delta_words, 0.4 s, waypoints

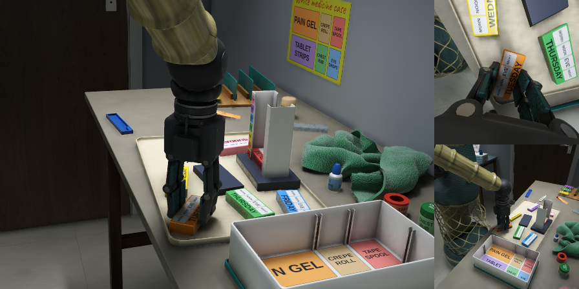R -21 387 727, 0 100 0, 95 0 -30, 39. Camera 419, 2 36 93, 100 -5 0

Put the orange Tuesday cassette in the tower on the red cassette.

R right 3 up 8 away 5 cw 4 close 2
